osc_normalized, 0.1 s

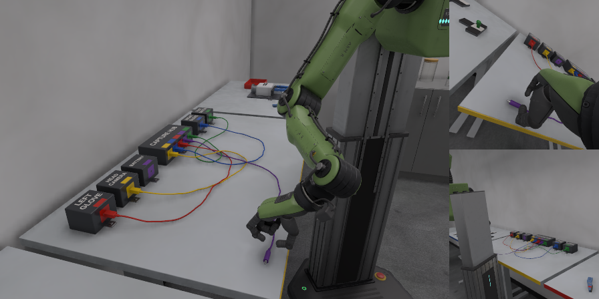R 317 -497 36, -1 -5 -100, -58 -82 5, 12, tips 18 28 107, 18 67 107, 7 44 74, -10 40 67. Base. Camera 840 -691 517, -90 16 -41, 18 98 -1

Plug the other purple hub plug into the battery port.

[-0.010, 0.013, -0.005, 0.005, -0.005, 0.040, 0.75, 0.000, 0.000, 0.000, 0.000, 0.000, 0.000, 0.000, 0.000, 0.000, 0.000, 0.000, 0.000, 0.000, 0.000, 0.000]
